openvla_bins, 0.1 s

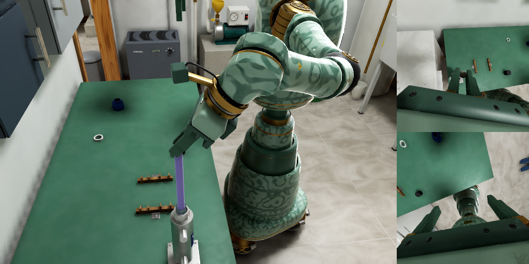R -64 -445 1160, 0 79 61, 7 -61 79, 110. L -35 25 567, -57 58 58, 22 -58 79, 14. Base. Camera 732, 0 -79 -61

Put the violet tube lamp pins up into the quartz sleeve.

128 128 128 128 128 128 255 127 141 137 128 128 128 1 128 128 128
